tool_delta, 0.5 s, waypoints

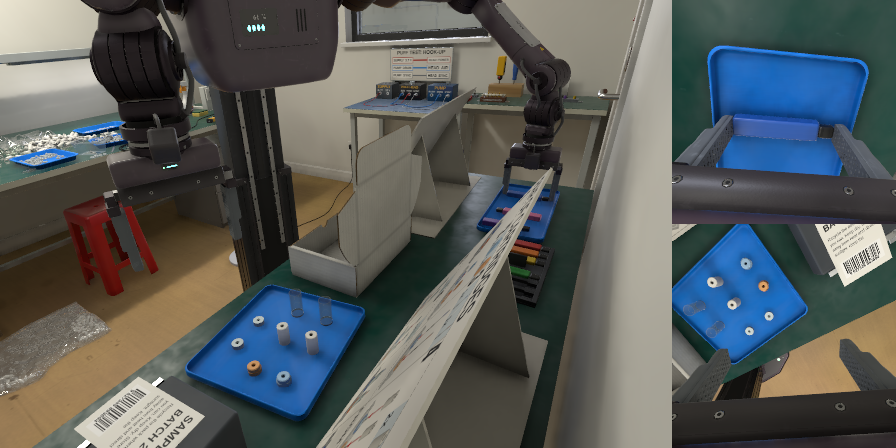R -199 228 414, 0 100 0, -85 0 -53, 110. L 478 411 924, 0 100 0, 84 0 -55, 99. Base. Camera 1232, -3 46 89, 100 6 0

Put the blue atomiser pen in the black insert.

R500500500500500500500 L448504460500500500491
